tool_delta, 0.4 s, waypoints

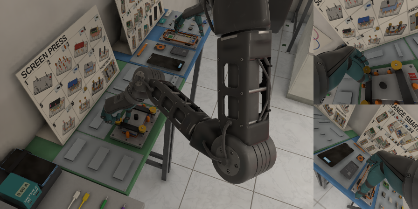R 161 710 1111, 0 100 0, -98 0 21, 96, tips 15 -12 123, 21 106 124, 4 106 125, -13 107 122. L -116 742 618, 1 100 1, 100 -1 1, 32, tips 15 -23 125, 24 -70 125, 7 -70 126, -10 -40 66. Base. Camera 801, 1 73 68, 100 -2 0

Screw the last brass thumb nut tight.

R501501500500500500500t500500500i500500500r500500500 L499499500500500415501t500501500i500500500r500500500 B500500500
